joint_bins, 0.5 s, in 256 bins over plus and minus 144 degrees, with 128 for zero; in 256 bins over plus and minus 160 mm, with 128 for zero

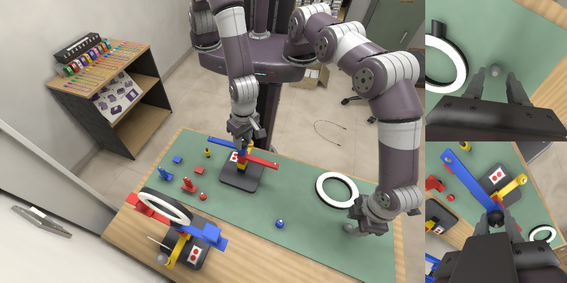R joints -39 34 30 79 -1 36 158, 401 90 211, 1 0 -100, -88 47 -1, 33. L joints 35 86 -10 65 0 38 -114, 483 492 61, 0 1 -100, 98 19 0, 44. Torso joints 840. Base. Camera 809 228 765, -53 -33 -78, -41 90 -11

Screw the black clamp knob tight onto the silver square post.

128 128 128 128 128 128 124 121 128 128 128 128 128 128 128 119 128 128 128 128
